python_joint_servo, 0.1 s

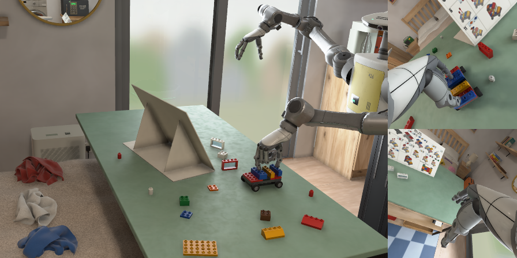R joints 67 110 -48 108 -80 68 -158, 496 -443 334, 0 0 -100, 100 0 0, 104, tips 9 -10 133, 25 112 135, 6 113 135, -11 113 131. L joints 63 68 -71 115 51 -69 76, 657 275 78, -9 -1 -100, -99 -12 9, 35, tips 13 -15 134, 17 -86 136, 7 -47 80, -11 -44 71. Torso joints 641. Base. Camera 1294 1652 749, -23 -91 -34, -97 22 6
right.servo_j([1.169, 1.917, -0.835, 1.878, -1.391, 1.190, -2.758])
right.gripper.move(0.104)
right.move_thumb(0.009, -0.010, 0.133)
right.move_index(0.025, 0.112, 0.135)
right.move_middle(0.006, 0.113, 0.135)
right.move_ring(-0.011, 0.113, 0.131)
left.servo_j([1.101, 1.182, -1.240, 2.006, 0.894, -1.205, 1.325])
left.gripper.move(0.035)
left.move_thumb(0.013, -0.015, 0.134)
left.move_index(0.017, -0.086, 0.136)
left.move_middle(0.007, -0.047, 0.080)
left.move_ring(-0.011, -0.044, 0.071)
torso.move(0.641)
base.move(0.000, 0.000, 0.000)

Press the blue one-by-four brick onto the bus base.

left.servo_j([1.095, 1.178, -1.242, 2.004, 0.885, -1.202, 1.328])
left.move_index(0.016, -0.086, 0.136)
